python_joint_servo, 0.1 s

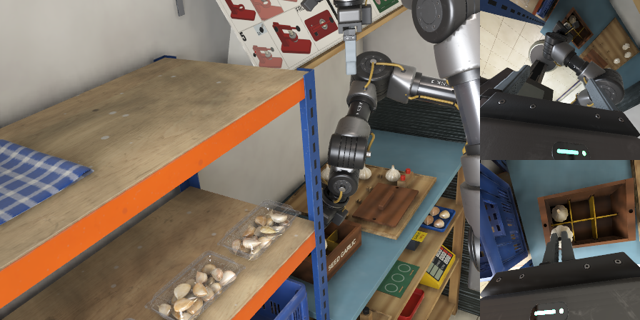R joints 106 -2 -116 105 -70 -14 23, 528 -30 989, 40 -5 -91, -12 -99 0, 7. L joints 165 -14 -141 65 -8 94 -127, 427 -43 1463, 0 0 -100, 34 -94 0, 110. Torso joints 789. Base. Camera 53 1015 1811, 49 -75 -45, -86 -49 -12
right.servo_j([1.844, -0.037, -2.021, 1.828, -1.223, -0.237, 0.399])
right.gripper.move(0.007)
left.servo_j([2.875, -0.240, -2.456, 1.141, -0.142, 1.644, -2.216])
left.gripper.move(0.110)
torso.move(0.789)
base.move(0.000, 0.000, 0.000)

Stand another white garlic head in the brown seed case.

right.servo_j([1.841, -0.038, -2.022, 1.825, -1.222, -0.237, 0.396])
right.gripper.move(0.000)
